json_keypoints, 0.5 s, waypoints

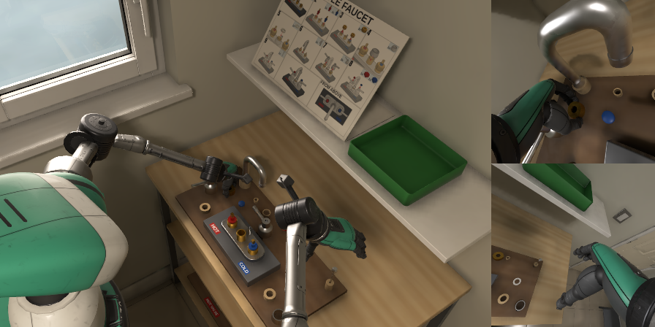R 569 27 327, 0 0 -100, 100 0 0, 96, tips 15 -12 123, 21 106 124, 4 106 125, -13 107 122, -28 104 102. L 481 510 27, 1 -1 -100, -57 -82 0, 31, tips 15 -23 124, 24 -68 125, 6 -68 125, -9 -40 63, -21 -39 57. Base. Camera 195 -479 1237, 22 65 -73, 95 -31 2
{"right": {"points": [569.5, 26.2, 447.5, 511.4, 26.5, 327.5, 627.4, 26.7, 327.4], "thumb": [14.9, -12.0, 123.1], "index": [21.1, 105.6, 124.2], "middle": [3.9, 106.3, 125.3], "ring": [-12.5, 106.7, 121.6], "little": [-28.2, 104.4, 102.2]}, "left": {"points": [480.3, 511.1, 146.5, 466.7, 489.6, 26.5, 495.8, 531.1, 26.5], "thumb": [14.8, -22.6, 124.4], "index": [24.0, -68.4, 125.5], "middle": [6.4, -68.2, 125.3], "ring": [-9.5, -40.3, 62.6], "little": [-20.6, -38.9, 56.8]}, "base": [0.0, 0.0, 0.000]}

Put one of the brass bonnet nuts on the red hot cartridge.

{"right": {"points": [569.7, 27.2, 447.2, 511.8, 27.2, 327.2, 627.8, 27.1, 327.3]}, "left": {"points": [478.7, 504.7, 180.3, 470.3, 488.3, 60.4, 488.6, 519.5, 60.3], "thumb": [15.7, -38.1, 120.5], "index": [23.1, -61.5, 123.9], "middle": [6.2, -61.9, 123.4], "ring": [-10.4, -40.3, 57.7], "little": [-20.5, -39.8, 52.8]}, "base": [0.2, -0.1, -0.001]}
